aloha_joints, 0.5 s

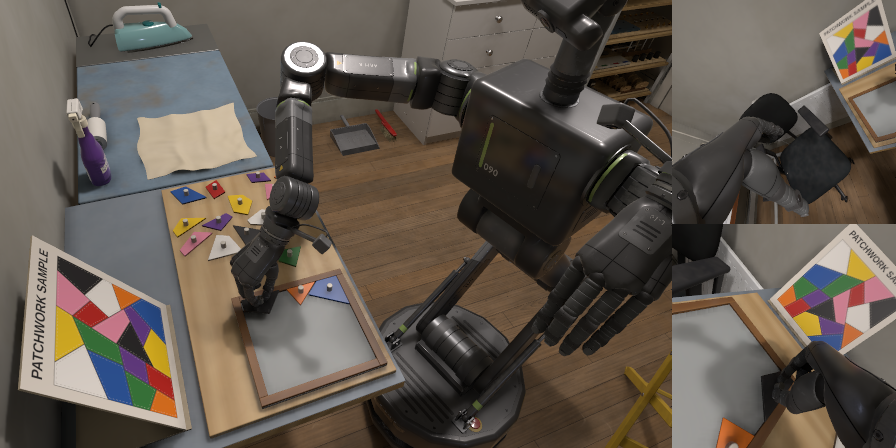R joints 100 38 -114 97 57 -51 70, 569 -160 52, 0 0 -100, 100 9 0, 1, tips 16 34 125, 17 57 126, 6 44 67, -10 41 59, -22 40 54. L joints 121 63 -67 113 92 -105 50, 390 281 396, 0 0 -100, -100 0 0, 96, tips 15 12 123, 21 -106 124, 4 -106 125, -13 -107 122, -28 -104 102. Torso joints 283. Camera 810 354 819, -45 -55 -71, -80 60 5
[2.104, 1.092, -1.175, 1.973, 1.599, -1.833, 0.870, 1.00, 0.015, 0.012, 0.123, 0.021, -0.106, 0.124, 0.004, -0.106, 0.125, -0.013, -0.107, 0.122, -0.028, -0.104, 0.102, 1.745, 0.671, -1.983, 1.689, 0.989, -0.895, 1.222, 0.01, 0.016, 0.034, 0.125, 0.017, 0.057, 0.126, 0.006, 0.044, 0.067, -0.010, 0.041, 0.059, -0.022, 0.040, 0.054, 0.283]

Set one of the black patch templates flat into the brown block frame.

[2.104, 1.092, -1.175, 1.973, 1.598, -1.833, 0.870, 1.00, 0.015, 0.012, 0.123, 0.021, -0.106, 0.124, 0.004, -0.106, 0.125, -0.013, -0.107, 0.122, -0.028, -0.104, 0.102, 1.726, 0.667, -1.984, 1.690, 0.962, -0.897, 1.249, 0.00, 0.017, 0.041, 0.123, 0.017, 0.051, 0.125, 0.006, 0.044, 0.067, -0.010, 0.041, 0.059, -0.021, 0.040, 0.053, 0.283]
